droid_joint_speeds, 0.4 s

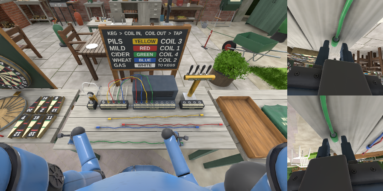R joints -14 -14 102 -36 -97 -77, 332 -288 31, -1 -60 -80, 100 -2 0, 29. L joints 38 -2 91 -31 -66 -122, 348 559 31, 1 60 -80, -100 2 0, 29. Torso joints 796. Base. Head 0 50. Camera 107 0 877, 64 0 -77, 0 -100 0

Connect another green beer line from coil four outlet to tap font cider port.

[0.01, 0.01, -0.10, 0.00, 0.07, 0.04, 0.69, 0.01, 0.02, -0.11, -0.02, 0.09, 0.04, 0.69, 0.000, 0.000, 0.000, 0.000, 0.00, 0.00]
